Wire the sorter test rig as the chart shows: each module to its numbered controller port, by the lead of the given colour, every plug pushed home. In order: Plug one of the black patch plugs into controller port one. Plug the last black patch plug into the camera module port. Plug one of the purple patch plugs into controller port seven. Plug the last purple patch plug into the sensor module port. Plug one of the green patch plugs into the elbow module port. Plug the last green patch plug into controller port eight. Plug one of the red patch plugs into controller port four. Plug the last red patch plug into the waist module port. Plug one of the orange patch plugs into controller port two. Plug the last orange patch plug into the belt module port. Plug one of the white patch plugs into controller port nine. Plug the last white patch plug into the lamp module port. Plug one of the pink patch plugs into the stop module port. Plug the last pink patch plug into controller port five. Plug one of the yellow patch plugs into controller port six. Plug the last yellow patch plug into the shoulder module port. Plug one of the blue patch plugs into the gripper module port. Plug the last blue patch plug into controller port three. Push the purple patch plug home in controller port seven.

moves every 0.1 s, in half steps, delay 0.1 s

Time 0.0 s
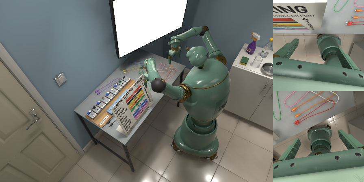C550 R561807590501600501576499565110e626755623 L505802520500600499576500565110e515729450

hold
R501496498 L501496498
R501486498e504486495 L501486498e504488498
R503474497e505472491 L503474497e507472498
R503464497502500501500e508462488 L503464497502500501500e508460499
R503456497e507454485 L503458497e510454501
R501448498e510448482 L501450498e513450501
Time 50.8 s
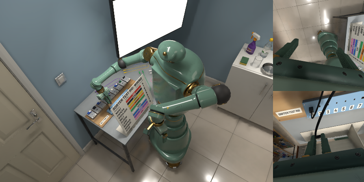C550 R410832497535591478555499584015e445776557 L508749378501600500447500585110e577674384

R384498436532506549500
R382496437533504550500
R388494453533504550500
R419492511535502551500
R455496573533500550500
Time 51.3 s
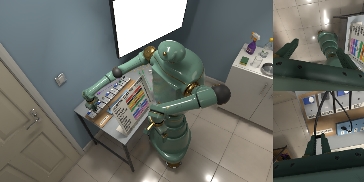C550 R380832481495600506559499581015e438770525 L508749378501600500447500585110e577674384

R490520606529500543500
R511546600524500534500
R513568564515500519500
R506576527
R503570508502500501500
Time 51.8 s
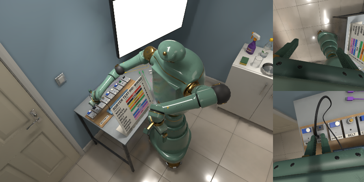C550 R376840501462588527559500581015e441777542 L508749378501600500447500585110e577674384

R502552504
R502528501
hold
R501500498
hold
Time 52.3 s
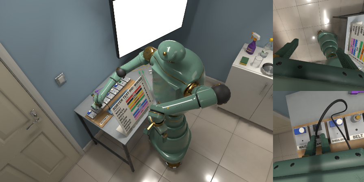C550 R376852502461588528559500581015e443781539 L508749378501600500447500585110e577674384

hold
hold
R501506498498500499500
R500514497497500497500
R498516499
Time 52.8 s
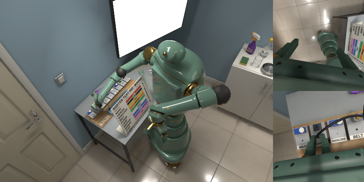C550 R376852502462588528559500581015e443781538 L508749378501600500447500585110e577674384

R500514500
R502514501
R502512501
R500510500
R500512500
